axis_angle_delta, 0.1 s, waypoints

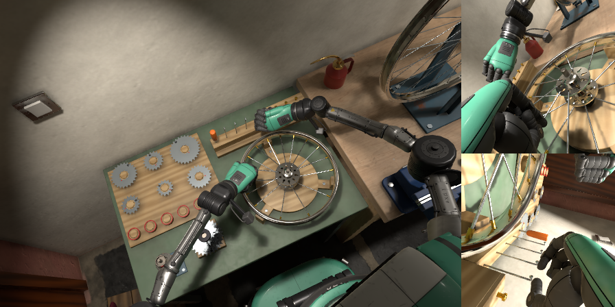R 681 -81 151, 81 30 -50, -34 94 1, 5, tips 17 32 106, 18 62 108, 6 43 74, -10 40 66, -22 39 60. L 488 36 133, 14 -26 -96, -48 83 -29, 0, tips 21 -44 80, 18 -48 125, 6 -43 74, -10 -40 66, -22 -38 60. Base. Camera 141 136 1181, 40 -6 -91, -40 -91 -11

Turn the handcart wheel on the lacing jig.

right position: 0.1 0.0 0.0; rotation: 0.54 0.39 -0.75 0.3; gripper: 0.6; thumb: 0.0 0.0 0.0; index: 0.0 0.0 0.0; middle: 0.0 0.0 -0.1; ring: 0.0 0.0 0.1; little: 0.0 0.0 -0.1
left position: 0.0 0.1 -2.6; thumb: 0.0 0.0 0.0; index: -0.1 -0.1 0.0; middle: 0.0 0.0 0.0; ring: 0.0 0.0 0.0; little: 0.0 0.0 0.0
base: 0.1 0.0 0.0
